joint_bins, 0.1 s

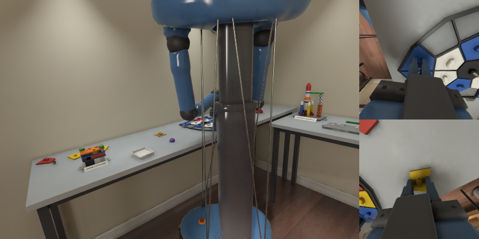R joints 10 8 95 0 -103 -14, 480 -287 20, 0 0 -100, 7 -100 0, 34. L joints -44 2 104 0 -105 153, 342 -39 27, 1 -1 -100, 95 32 0, 12. Torso joints 699. Base. Camera -919 304 445, 96 -6 -26, -9 -99 -8

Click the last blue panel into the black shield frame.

128 128 128 128 128 128 0 128 128 128 128 128 128 91 128 128 128 128
